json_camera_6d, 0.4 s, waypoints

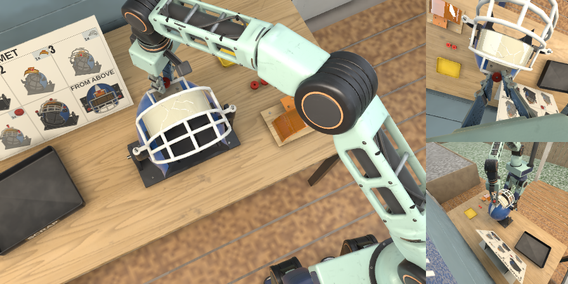R -113 -142 1033, 0 31 95, -50 82 -27, 25. Base. Camera 1976, 0 -31 -95
{"arm": {"position": [-0.113, -0.142, 1.033], "rotation": [0.865, 0.479, -0.152, -0.502, 0.822, -0.267], "gripper": 0.025}, "base": [0.000, 0.000, 0.000]}

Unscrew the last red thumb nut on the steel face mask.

{"arm": {"position": [-0.111, -0.141, 1.032], "rotation": [0.926, -0.356, 0.123, 0.377, 0.880, -0.288], "gripper": 0.000}, "base": [0.000, 0.000, 0.000]}
